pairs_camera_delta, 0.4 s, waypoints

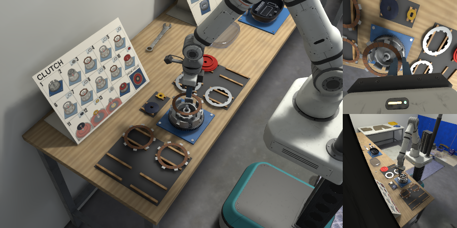R 68 -81 1372, -3 63 77, 19 -75 63, 12. Base. Camera 1118, 2 -63 -77

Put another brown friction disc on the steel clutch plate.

position x=+1 y=-1 z=+1 rotation rx=+0.1 ry=+0.0 rz=-0.1 grip=-12 | base forward=+0 left=+0 turn_left=+0.0
